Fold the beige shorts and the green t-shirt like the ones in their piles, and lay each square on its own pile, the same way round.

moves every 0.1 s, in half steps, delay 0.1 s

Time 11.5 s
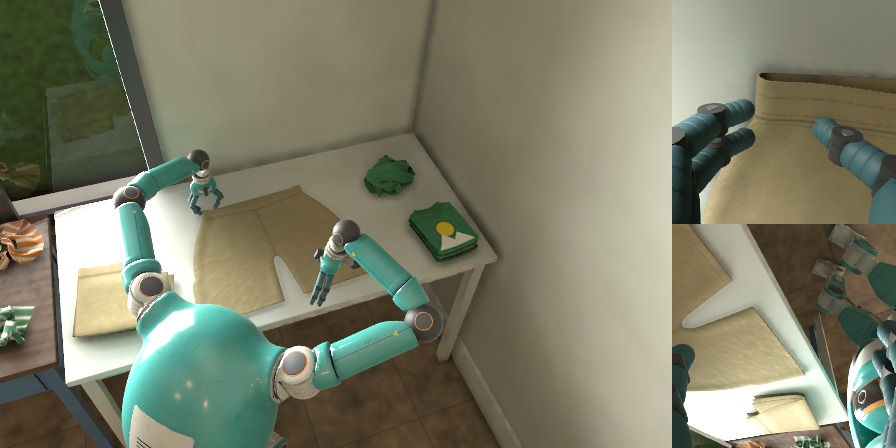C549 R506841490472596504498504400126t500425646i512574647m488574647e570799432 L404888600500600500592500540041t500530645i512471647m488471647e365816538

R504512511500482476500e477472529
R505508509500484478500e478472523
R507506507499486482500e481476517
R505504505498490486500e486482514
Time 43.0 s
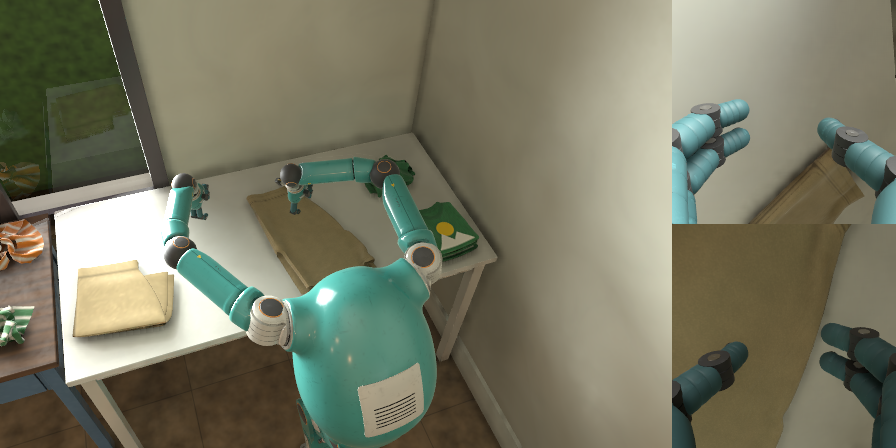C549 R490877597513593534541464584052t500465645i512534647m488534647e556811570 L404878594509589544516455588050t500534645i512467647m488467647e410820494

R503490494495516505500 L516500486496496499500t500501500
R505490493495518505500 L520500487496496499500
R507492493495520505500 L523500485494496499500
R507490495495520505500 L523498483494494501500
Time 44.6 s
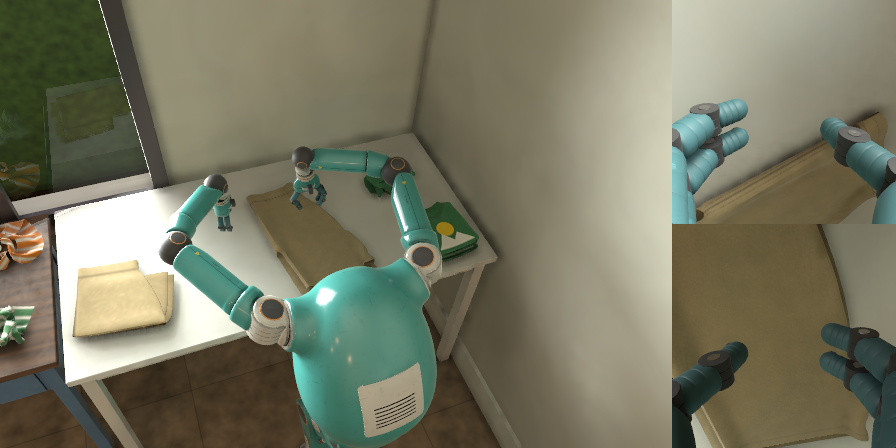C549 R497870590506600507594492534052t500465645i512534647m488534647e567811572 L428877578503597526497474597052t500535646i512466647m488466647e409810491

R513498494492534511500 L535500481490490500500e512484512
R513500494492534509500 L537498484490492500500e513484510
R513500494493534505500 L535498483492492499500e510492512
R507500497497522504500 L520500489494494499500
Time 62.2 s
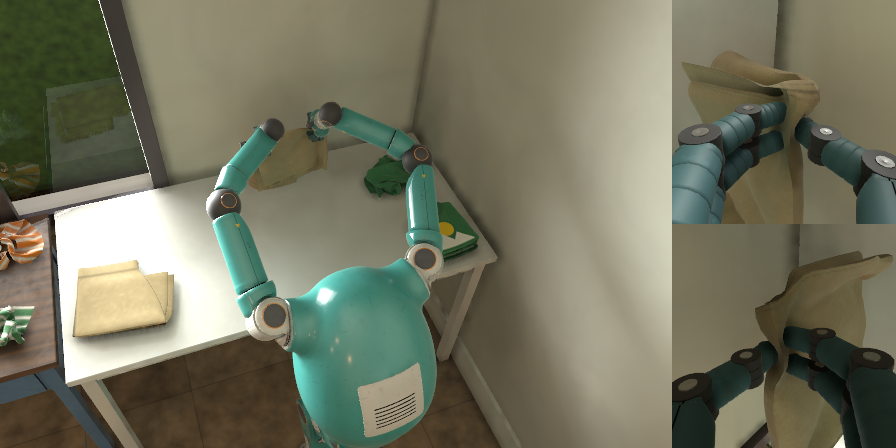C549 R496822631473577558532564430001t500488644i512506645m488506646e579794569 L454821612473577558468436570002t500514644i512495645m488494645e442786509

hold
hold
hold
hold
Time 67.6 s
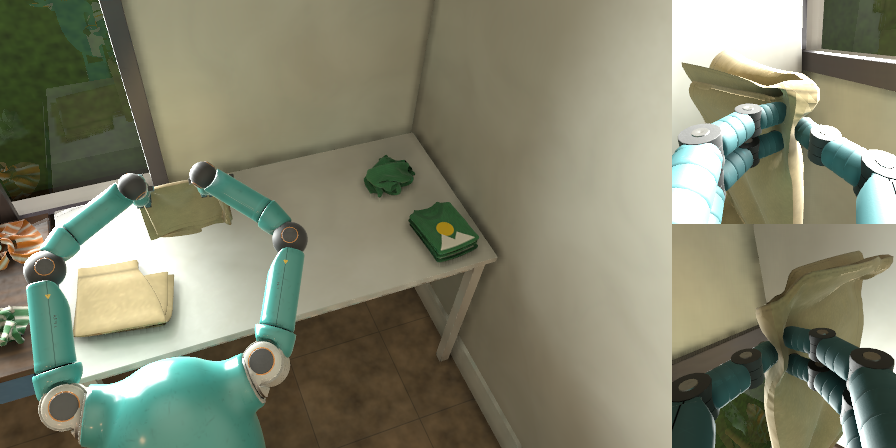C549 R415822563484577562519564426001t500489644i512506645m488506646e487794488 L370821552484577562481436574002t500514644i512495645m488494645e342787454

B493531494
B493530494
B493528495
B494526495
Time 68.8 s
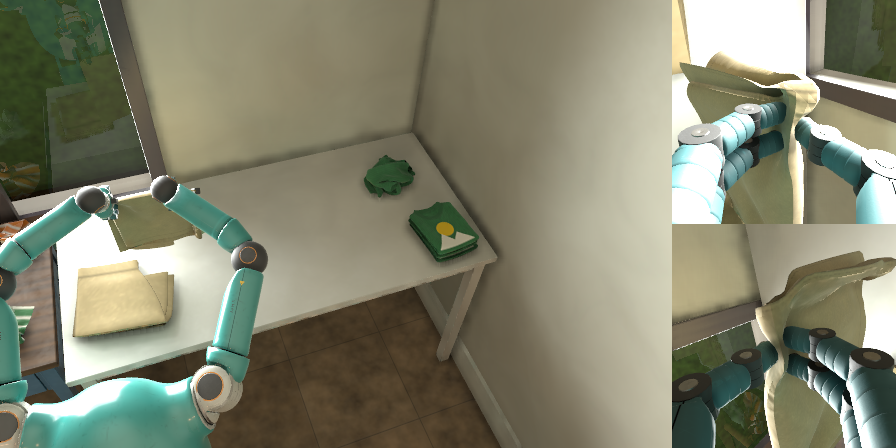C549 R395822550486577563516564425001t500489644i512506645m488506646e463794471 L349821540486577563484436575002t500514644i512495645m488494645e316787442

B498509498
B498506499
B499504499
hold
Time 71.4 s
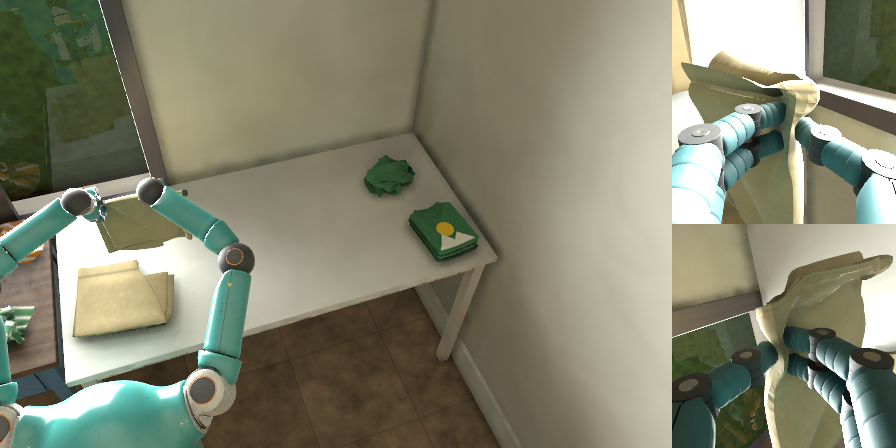C549 R386822548487577563516564425001t500489644i512506645m488506646e454794470 L340821538487577563484436575002t500514644i512495645m488494645e308787440

R476500498 L476500498500498500500
R476500498 L474500498
R472500498500498500500 L472498498
R470500499 L470498499
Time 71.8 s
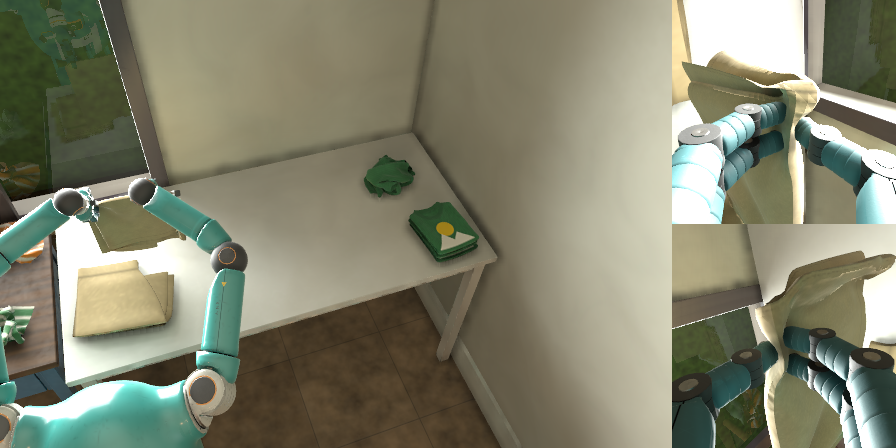C549 R381822548487577563516564425001t500489644i512506645m488506646e449794470 L335822538486577563484436575002t500514644i512495645m488494645e304787439

R468500499 L470500499
R468502499 L468500499
R468502499 L466500497
R466504499 L466504497
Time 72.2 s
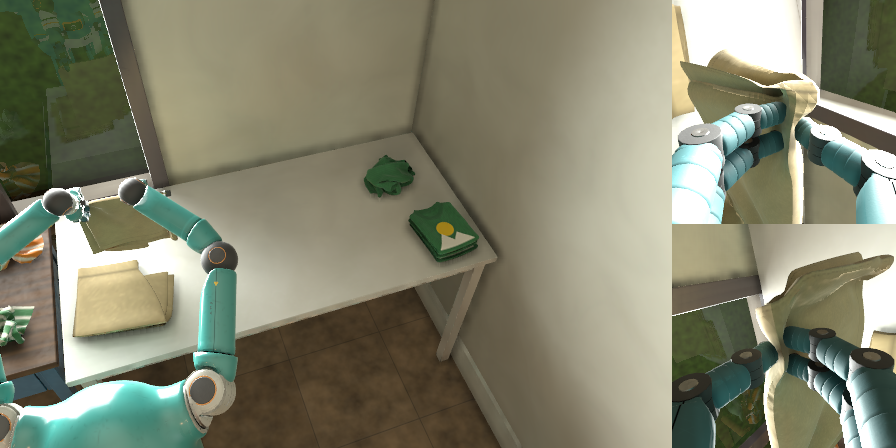C549 R374823548486577562517564425001t500489644i512506645m488506646e443795470 L328822538486577563484436575002t500514644i512495645m488494645e300787437

R462512498 L462512498
R460522498502498500500 L460522498
R468530497 L468528497
R483532493 L483532491
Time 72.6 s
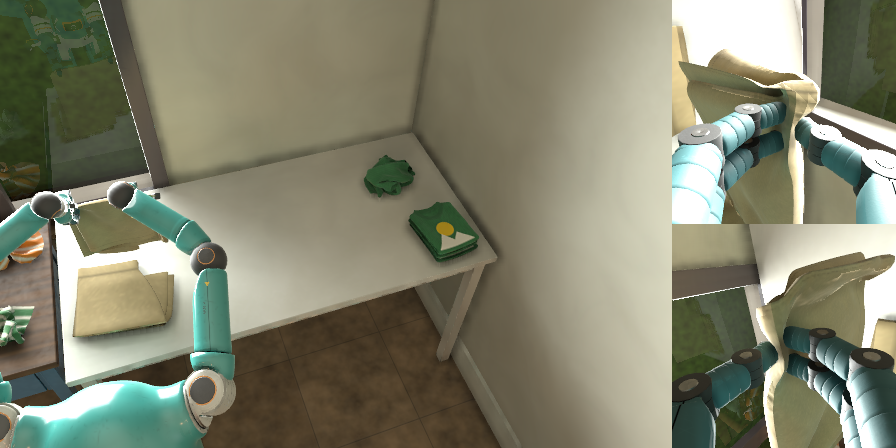C549 R365827547486576563517564426001t500489644i512506645m488506646e435797471 L319826537486577563484436575002t500514644i512495645m488494645e293790435

R498532477502502500500 L498534475502500500500
R508532463 L506532461
R512532451502500500500 L512530451504500501500e470492475
R512534451504500501500 L512532449e474492476
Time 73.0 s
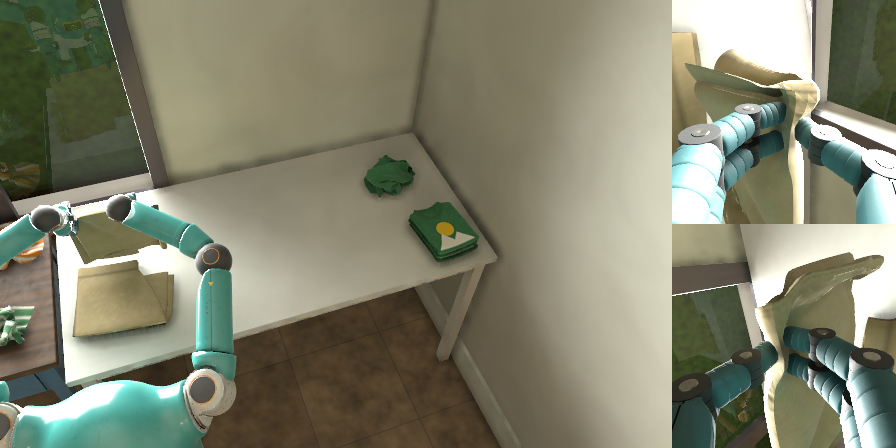C549 R365834540486576564517566426001t500489644i512506645m488506646e442798472 L320833530486575564484434574002t500514644i512495645m488494645e286790431

R511536455 L512536453502500500500e475500480
R511542457502500500500 L509542457502500500500e476506484
R509540459 L509540459e480502485
R508540461502500500500 L511538459502500500500
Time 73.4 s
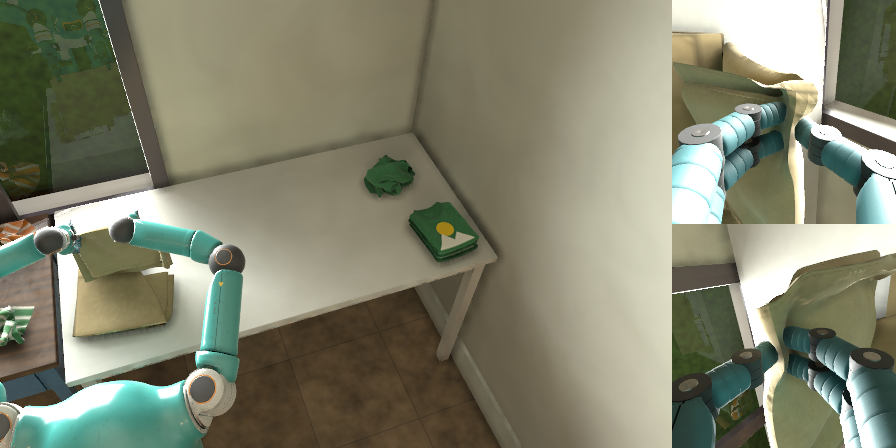C549 R367842531485574566516567428001t500489644i512506645m488506646e447799472 L322841521485574565484433572002t500514644i512495645m488494645e282790427

R506524475 L506524475
hold
hold
hold
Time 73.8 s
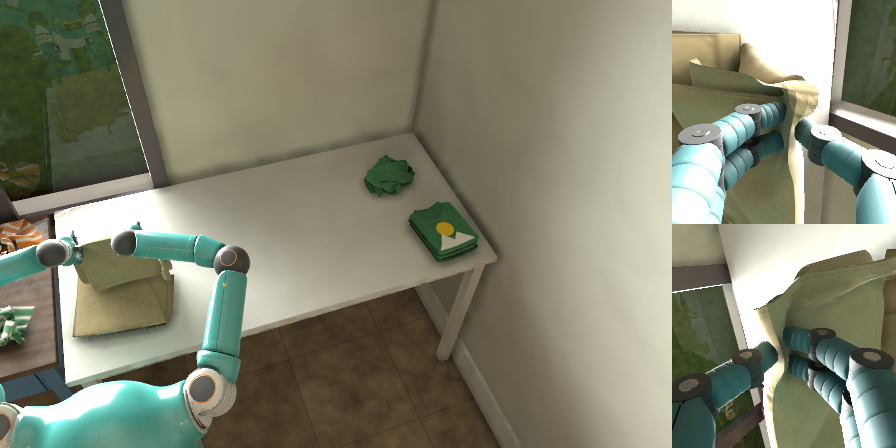C549 R368846527485574566516568428000t500489644i512506645m488506646e450801472 L323845517485574566484432572002t500514644i512495645m488494645e280791426

hold
R505516483502500500500 L505516481502500500500
R508536465 L508534463504500501500
R511544459504500501500e518508501 L509544457504500501500
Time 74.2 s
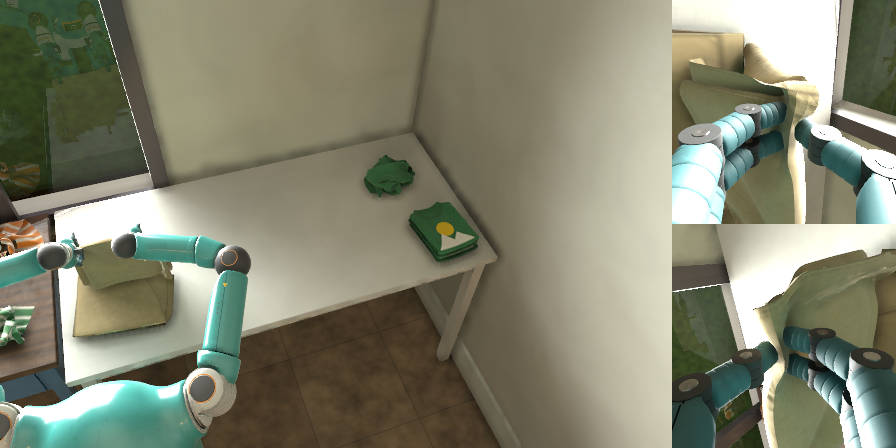C549 R369848525485573566516568429000t500489644i512506645m488506646e451801472 L324848515485573566484432572002t500514644i512495645m488494645e279791426

R509542459504500501500e512504500 L509542459
R508542461504500501500e508510503 L509542459502500500500
R508542461 L508540461504500501500
R508540463502500502500 L508538463
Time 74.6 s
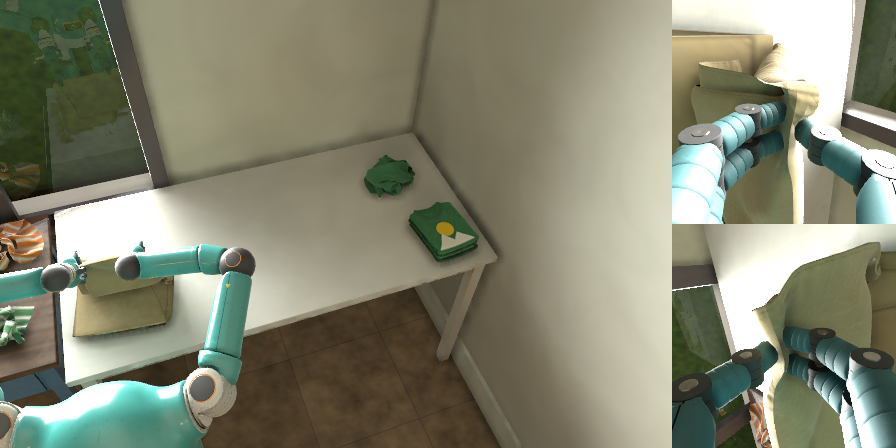C549 R371858516485571568516570431000t500489644i512506645m488506646e454803473 L325857506485572568484430570002t500514644i512495645m488494645e276794424

R508540463502500500500 L508540463502500500500
R510538465504502501500 L510536463502500500500e497512504
R507534467 L508534465504500501500e499510504
R507534469502500500500 L507532467e497510504
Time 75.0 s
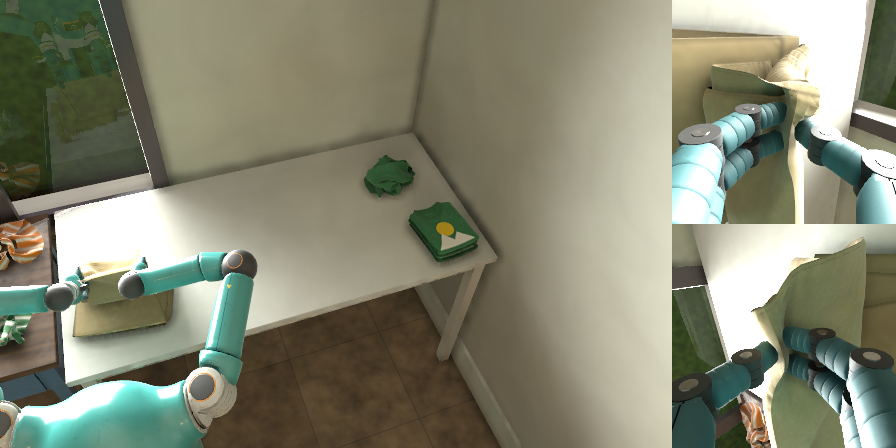C549 R373866508484570570515572432000t500489644i512506645m488506646e455807474 L327865498484570570484429568002t500514644i512495645m488494645e275797424

R505534468 L507534469502500500500
R507530469502500500500 L507530471502500500500
R507530471504500501500 L507530471502500500500
R504526472 L507526471502500500500
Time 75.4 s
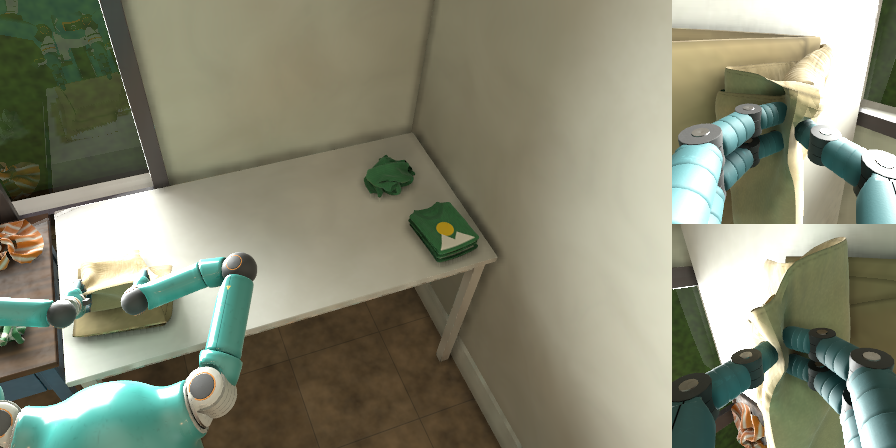C549 R374873501484569571515573433000t500489644i512506645m488506646e454811475 L329872491484569571485427567002t500514644i512495645m488494645e275800426

R504526474502500500500 L506524475502500500500
R506524477 L504522476502500500500
R505520479502500500500 L506520477e507510509
R505518481 L505520479502500500500e505508509
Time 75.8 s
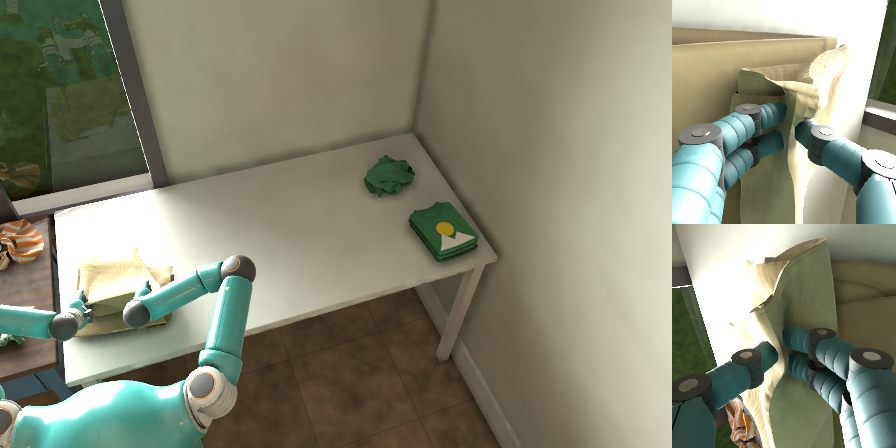C549 R375878496484567572515574434000t500489644i512506644m488506646e453815475 L330877486484568572485426566002t500514644i512495645m488494645e274804427

R503518480 L505518481
R503518482e493508503 L503516482
R503514484e490502500 L503512484
R504514485 L503514484
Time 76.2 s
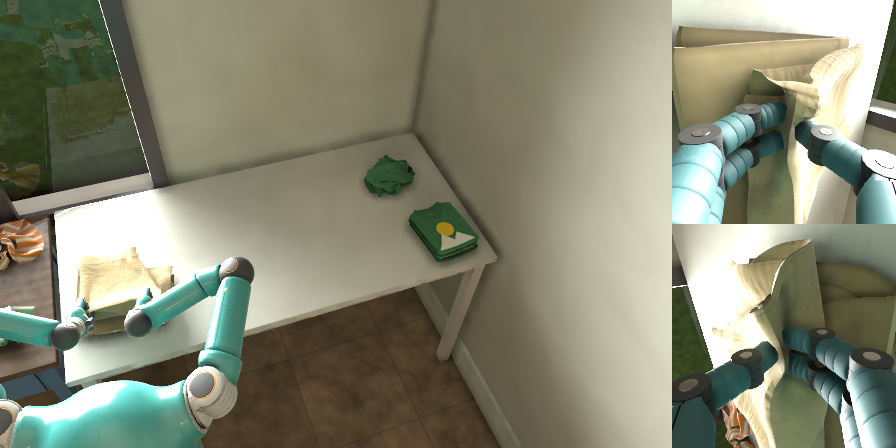C549 R376882492483567572515574435000t500489644i512506644m488506646e452817476 L331881482484567573485426565002t500514644i512495645m488494645e275806429

R502512486 L502512486
R502514488 L502514486
R502510488 L504510486
R504510488 L502510486
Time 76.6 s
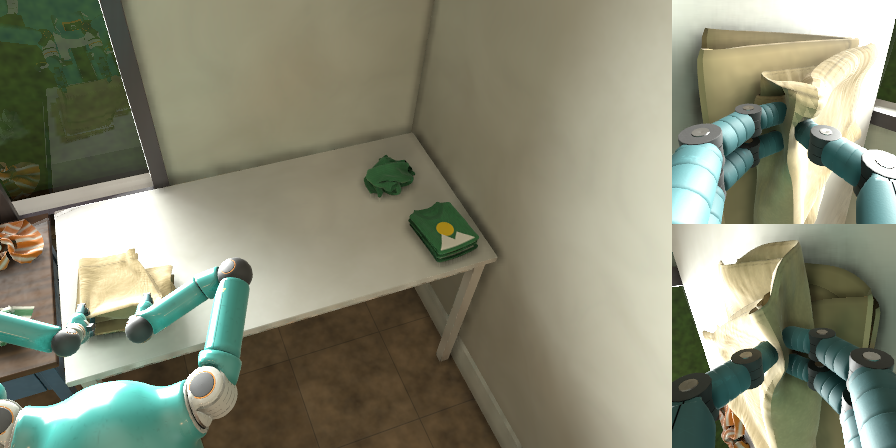C549 R377885489483567572515574435000t500489644i512506644m488506646e450819476 L332884479484567573485426565002t500514644i512495645m488494645e276808430

R504510490 L502508490
R501506494 L501506494
hold
hold
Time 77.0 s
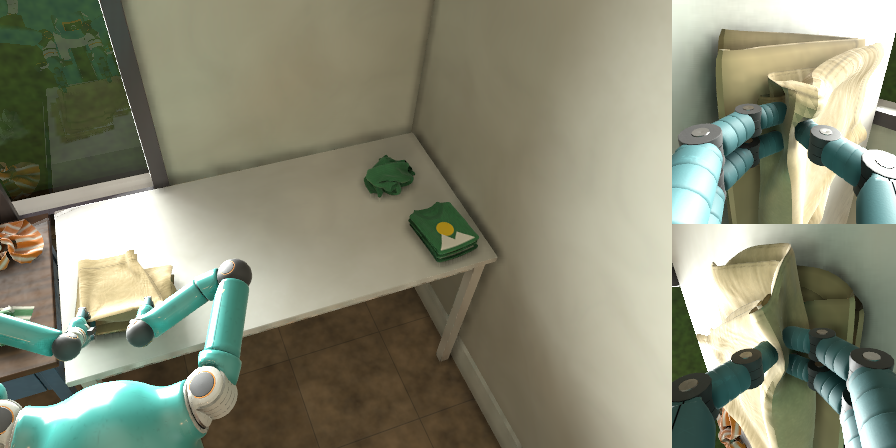C549 R377886487484567572515574435000t500489644i512506644m488506646e450820476 L332885477484567573485426565002t500514644i512495645m488494645e276810431

hold
R501500496 L501500496
R502502490 L501502492
R502502486 L502502488
R503504482 L502502486
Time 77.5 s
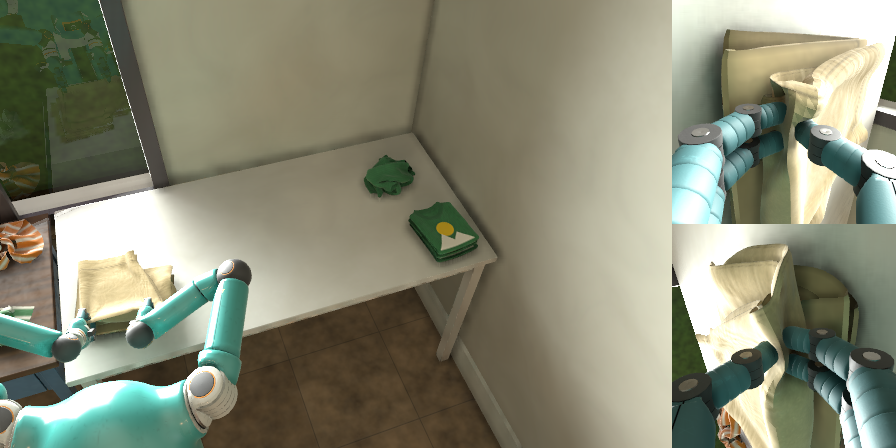C549 R378886485484567572515574435000t500489644i512506645m488506646e449821476 L332885476484567572485426565002t500514644i512495645m488494645e276811431

R503504484 L504502488
R504502488 L504502490
L501500494
R500500498
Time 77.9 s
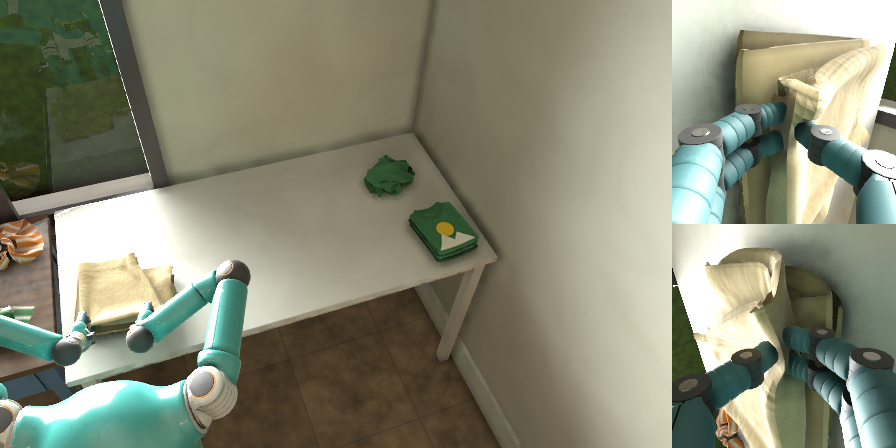C549 R378887483483567572515574435000t500489644i512506645m488506646e449822476 L333886474484567572485426565002t500514644i512495645m488494645e276811432

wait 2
Ri500484492m500480489 L500500500i500519490
Rt500515492i500493496m500489494 Lt500485493i500509495m500508496
Rt500497499i500510501m500508499 Lt500502499i500491500m500490501
Rt500483501i500521502m500521501 Lt500515501i500478501m500478502
Rt500480502i500523502m500523501 Lt500517502i500476501m500477502
Rt500483502i500516501m500518501 Lt500515502m500483501
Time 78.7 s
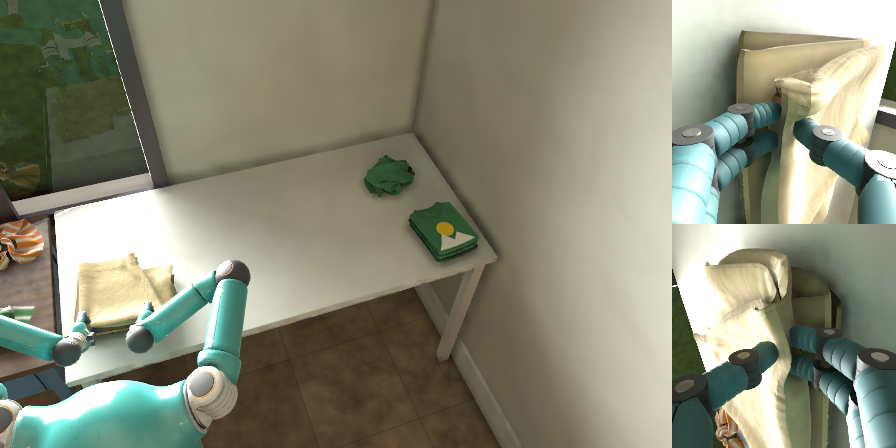C549 R378887483484567572515574434012t500485644i512514645m488513646e448822476 L333886474484567573485426565013t500517644i512487646m488486646e276811432

Rt500493500i500507500m500508500 Lt500506501i500492500m500493500
Rt500499500m500502500 Li500498500m500499500
Li500501500
Lt500499500
hold
R500498498498500500500 L500498500496500499500e500488498
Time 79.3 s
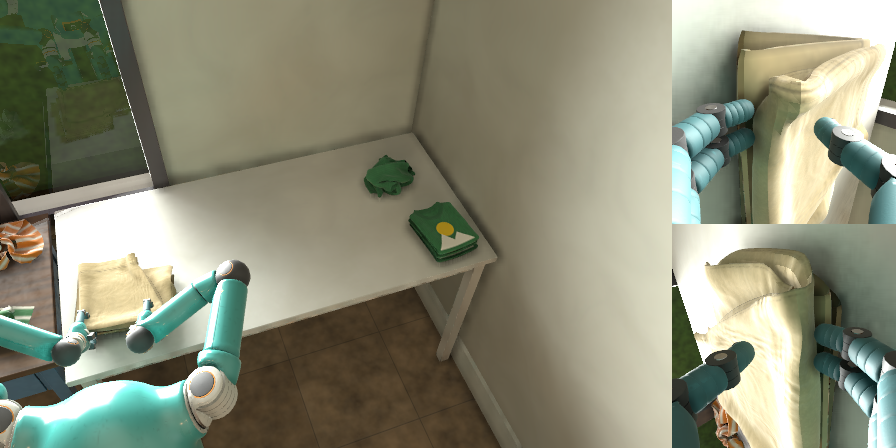C549 R378887483484567572515574434042t500470646i512529646m488530647e448822476 L333886474484567573485426565042t500530646i512471647m488471647e276811432

R501496496492500499500 L500496498492500499500e501482496
R501494494488500496500e506484499 L501494494488500498500
R501496492485500496500 L502496490484500497500
R500492490480500497500 L502494490481500495500
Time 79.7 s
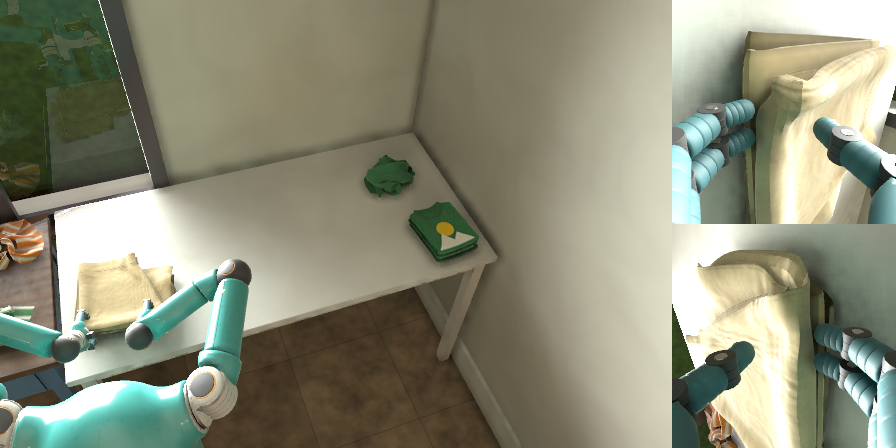C549 R378886482485572568516570430042t500470646i512529646m488529647e449821476 L333885473484572568484430570041t500530646i512471647m488471647e276808431

R504502486476500496500 L500502486475500494500
R504496486477500494500 L502496486475500494500
R503496484475500494500 L503494484476500496500
R503492484477500494500e509482497 L503492484478500497500
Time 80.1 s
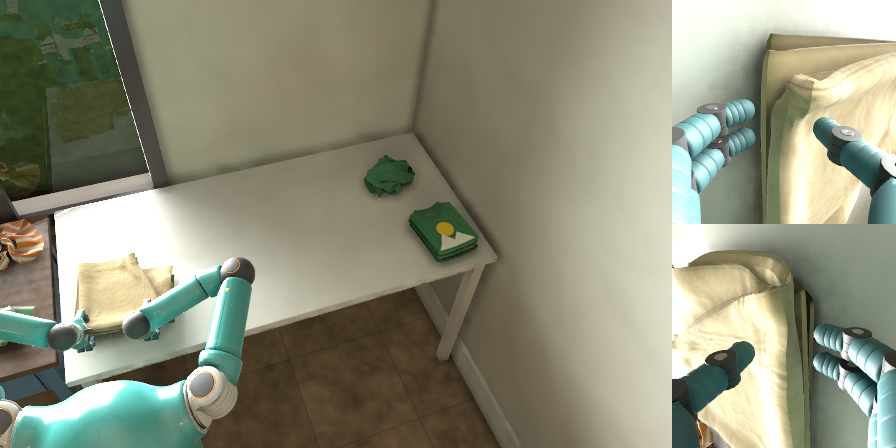C549 R379886479488583555518556419042t500470646i512529646m488529647e452818476 L333885469488583554482444581041t500530646i512471647m488471647e274804427

R502490486482500497500e507482497 L502490486483500495500
R502492488486500498500 L504490490486500496500
R501492492490500498500 L503492492490500498500
R501488496490500498500 L501490496490500498500
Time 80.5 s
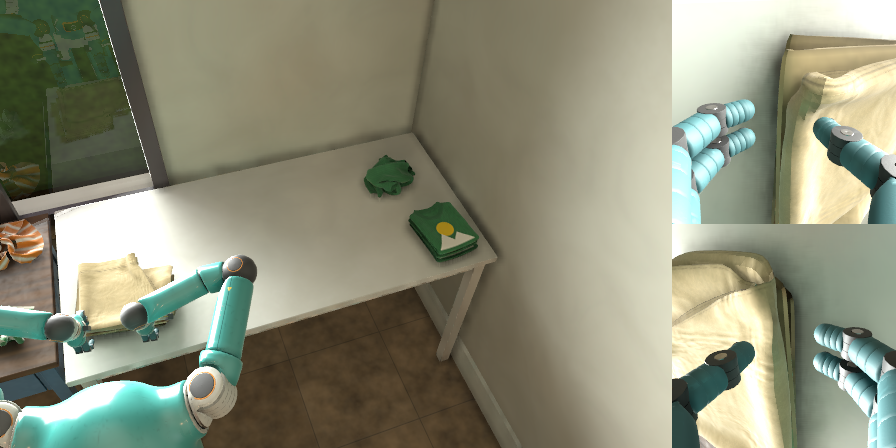C549 R380884475490589544519545413042t500470646i512529646m488529647e454814475 L334883466490589544480455587041t500530646i512471647m488471647e273801425

R500484498490500498500 L498484498490500498500
R500474498486500496500 L498474498486500498500
R500464498483500495500 L500466500482500497500
R500450502477500494500 L499452504476500496500e501468484
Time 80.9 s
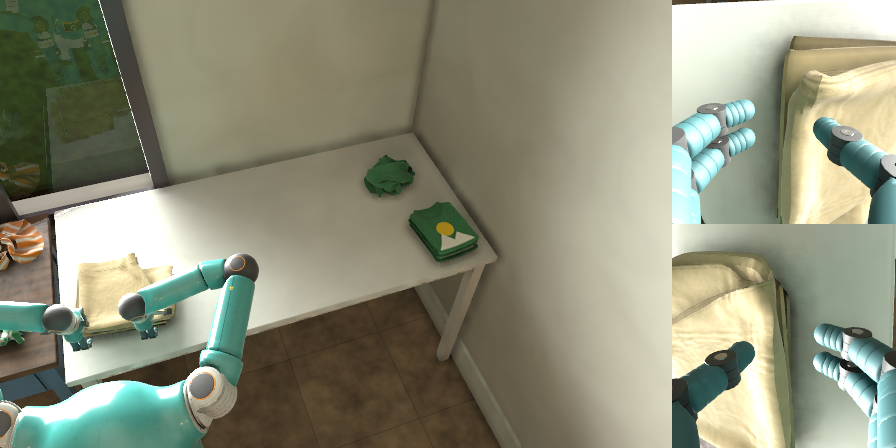C549 R380880475492593536520537409042t500470646i512529646m488529647e455812475 L334878465492593536480464591041t500530646i512471647m488471647e273798423

R499440504473500494500 L497440506473500494500
R498432512470500495500 L496432514471500493500
R497432518470500495500 L495434519470500495500
R495434521473500494500 L498436524474500496500
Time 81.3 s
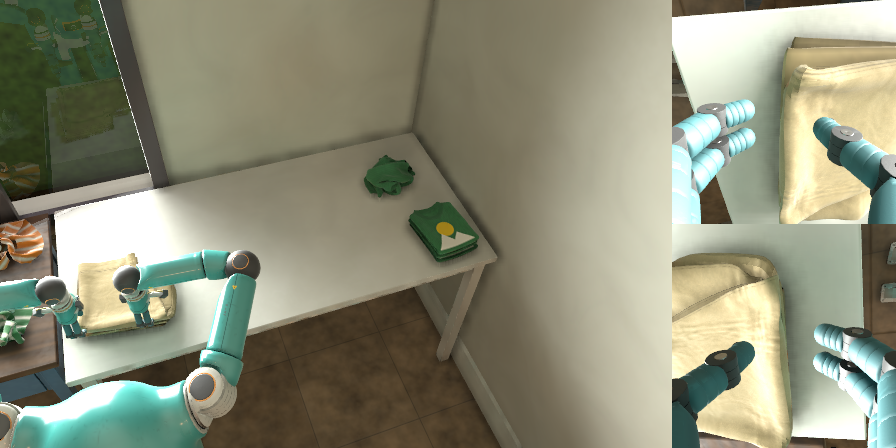C549 R380867476496599516521517404042t500470646i512529646m488529647e457806473 L334865467496599516479483596041t500530646i512471647m488471647e273792420

R495444521479500495500 L497446522479500495500
R495458517484500497500 L495458519483500495500
R498470514490500498500 L496470514488500498500
R499484508494500499500 L499484508
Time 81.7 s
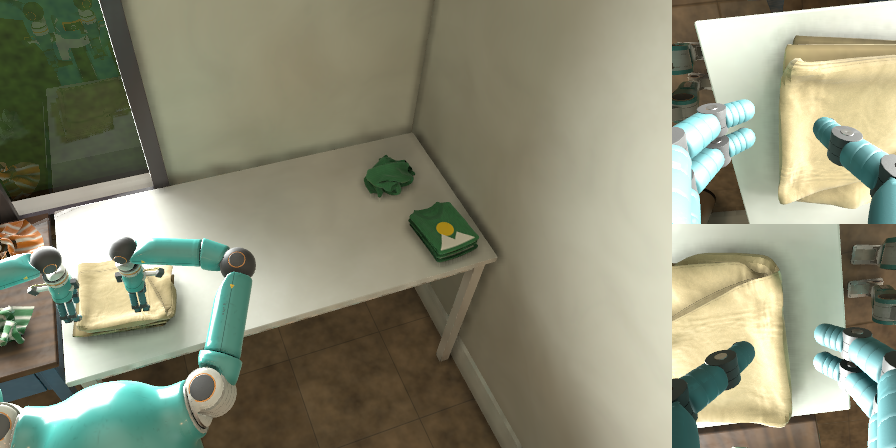C549 R379855480499600501522502402042t500470646i512529646m488529647e454803473 L333855471500600501479499598041t500530646i512471647m488471647e276790422

hold
R500500500
L500500500
hold
B500499500
B501497500
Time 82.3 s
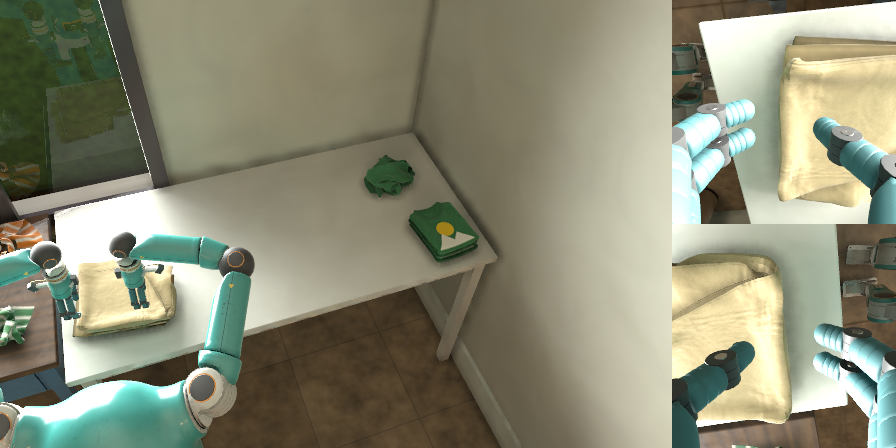C549 R379854481500600500522500402042t500470646i512529646m488529647e453803473 L333853472500600500478500598041t500530646i512471647m488471647e277790422

B501495501
B502493501
B503491501
B503489502
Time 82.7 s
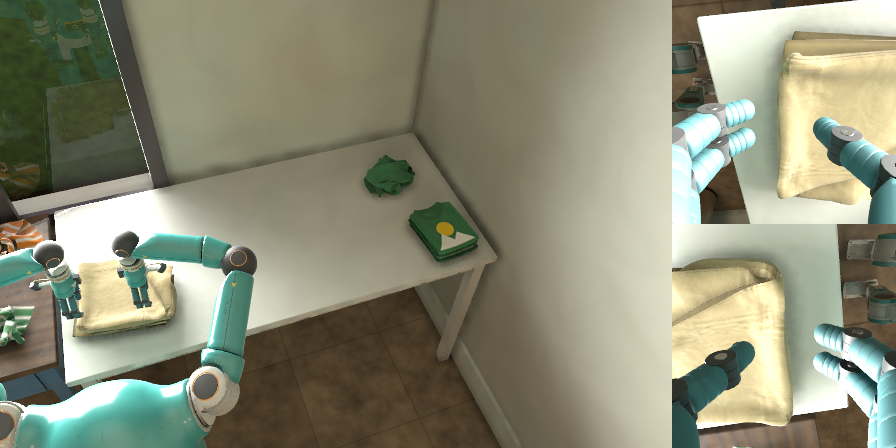C549 R381854482500600500522500402042t500470646i512529646m488529647e455803474 L335853472500600500478500598041t500530646i512471647m488471647e279790423

B504487502
B504485502
B505482503
B506481503
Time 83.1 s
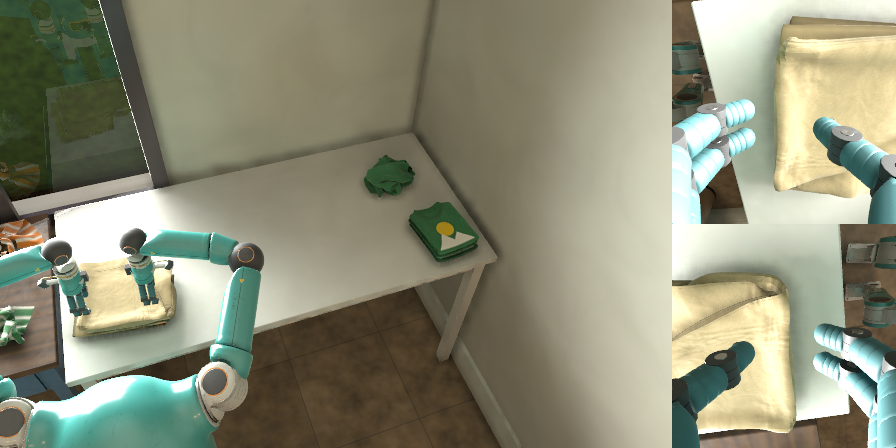C549 R385854485500600500522500403042t500470646i512529646m488529647e459803477 L340853475500600500478500597041t500530646i512471647m488471647e283790425

B506479503
B506478503
R500500500 B507476504
B508474504
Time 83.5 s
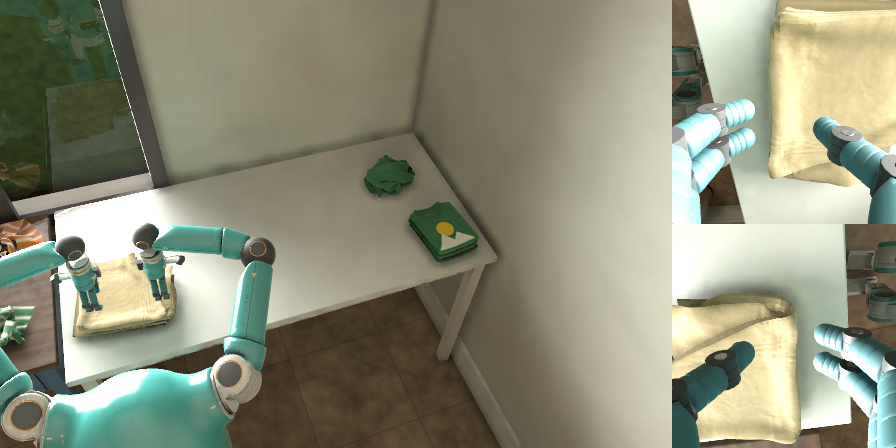C549 R394854490500600500523500403042t500470646i512529646m488529647e468803483 L348853479500600500477500597041t500530646i512471647m488471647e293790429

B508472504
B508471505
B509469505
B509468505
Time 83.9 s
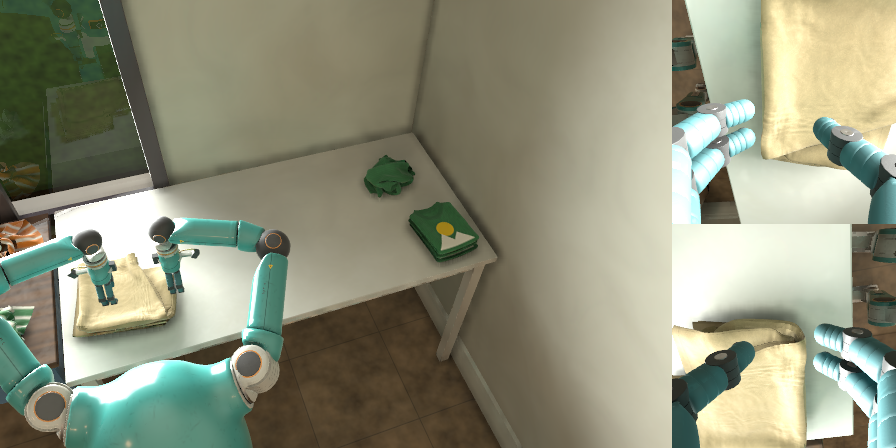C549 R402854495500600500525500403042t500470646i512529646m488529647e476803488 L357853484500600500475500597041t500530646i512471647m488471647e301790433

B509467505
B510466505
B510464505
B511463506
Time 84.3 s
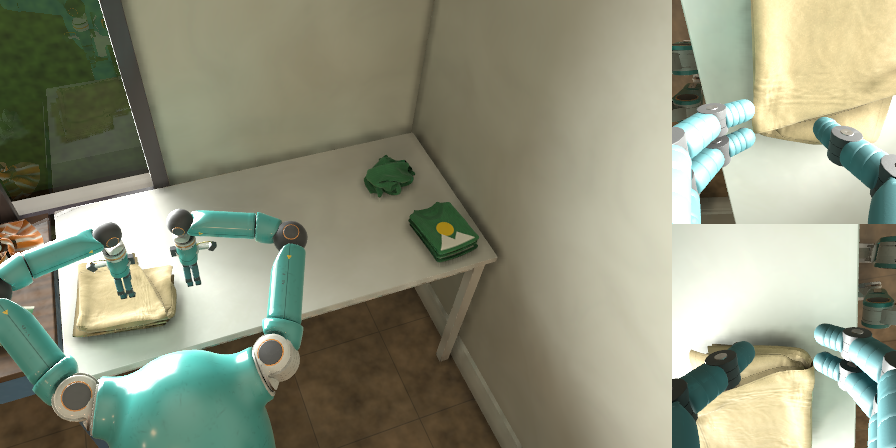C549 R415854503500600500526500404042t500470646i512529646m488529647e490803499 L370853492500600500474500596041t500530646i512471647m488471647e317790440

B511463506
B511462506
B511461506
B511461506
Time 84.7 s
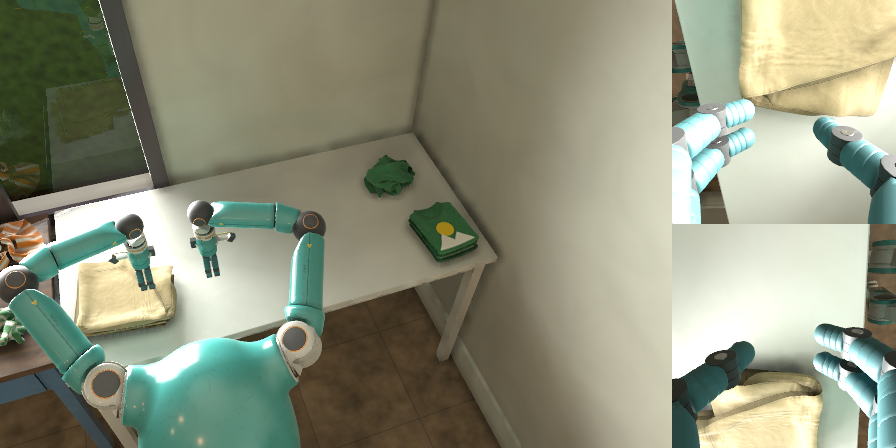C549 R426854510500600500528500404042t500470646i512529646m488529647e499803506 L381853498500600500472500596041t500530646i512471647m488471647e327790445

B511460506
B512460506
B512460506
B512460506
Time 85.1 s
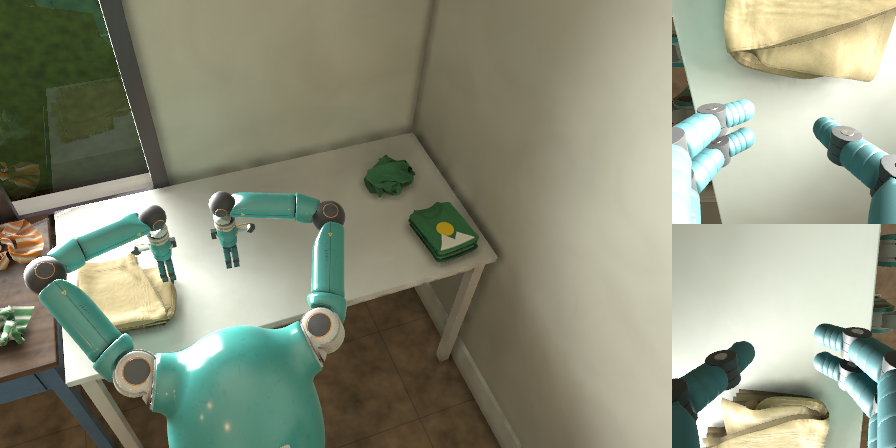C549 R440854519500600500530500404042t500470646i512529646m488529647e513803516 L395853507500600500470500596041t500530646i512471647m488471647e341790452

B511459506
B511459506
B512459506
B512459506
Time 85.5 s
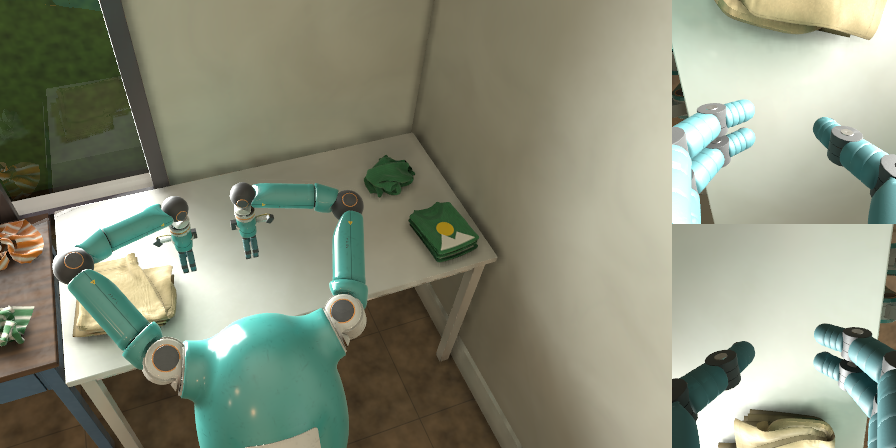C549 R455854530500600500531500405042t500470646i512529646m488529647e529803530 L410853516500600500468500595041t500530646i512471647m488471647e360790461

B512460506
B512460506
B511461506
B511462506
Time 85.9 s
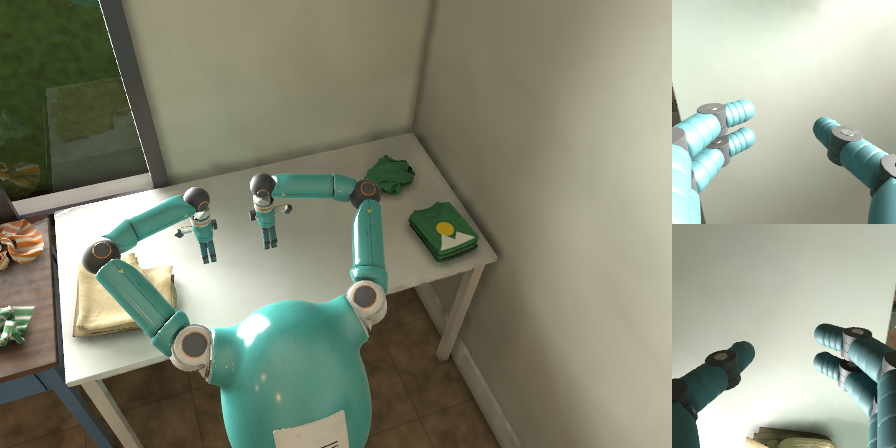C549 R466854539500600500533500406042t500470646i512529646m488529647e539803538 L422853524500600500467500594041t500530646i512471647m488471647e370790468

B511463506
B510463506
B510464505
B510466505
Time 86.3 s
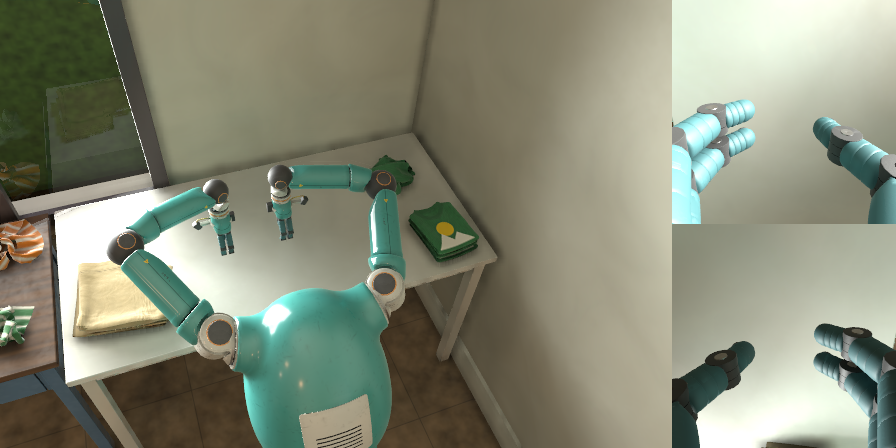C549 R478854548500600500535500406042t500470646i512529646m488529647e551803549 L434853532500600500465500594041t500530646i512471647m488471647e383790475

B510467505
B509468505
B509469505
B508470504
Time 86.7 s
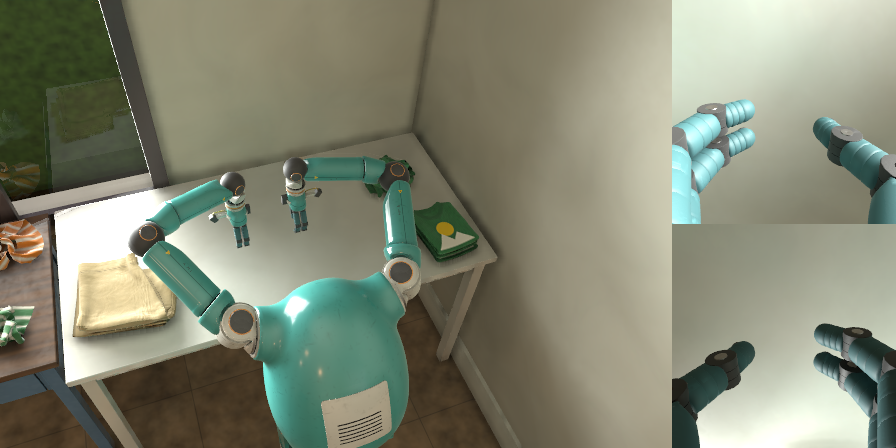C549 R488854556500600500536500407042t500470646i512529646m488529647e562803558 L445853540500600500464500593041t500530646i512471647m488471647e395790482

B508472504
B508474504
L498500500 B507475504
B506477504
